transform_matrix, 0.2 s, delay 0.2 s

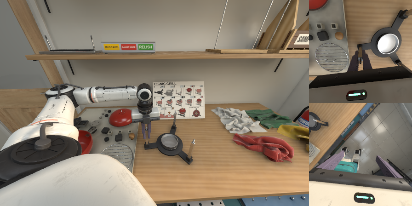R 336 -161 1258, 0 0 -100, 0 -100 0, 128. L 350 401 946, 0 0 -100, 86 -50 0, 14. Base. Head 50 30. Camera 128 69 1380, 56 66 -50, 77 -64 0
right matrix: 1.000 0.001 0.000 0.336 0.001 -1.000 -0.001 -0.161 0.000 0.001 -1.000 1.258; gripper: 0.128
left matrix: 0.504 0.864 -0.002 0.350 0.864 -0.504 0.001 0.401 0.000 -0.002 -1.000 0.946; gripper: 0.014
base: 0.000 0.000 0.000
head: 0.873 0.522

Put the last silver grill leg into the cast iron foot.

right matrix: 1.000 0.000 0.000 0.336 0.000 -1.000 0.000 -0.161 0.000 0.000 -1.000 1.258
left matrix: 0.503 0.864 -0.001 0.350 0.864 -0.503 0.002 0.401 0.001 -0.002 -1.000 0.947; gripper: 0.000
